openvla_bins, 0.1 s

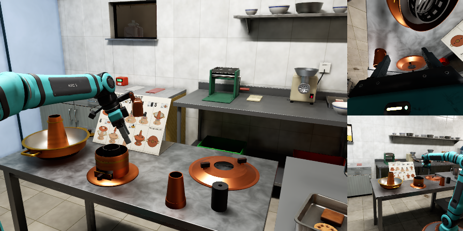R -185 82 1078, 37 86 34, -21 -28 94, 84. Camera 591, 0 -96 -29

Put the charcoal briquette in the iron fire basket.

144 132 119 128 125 128 195
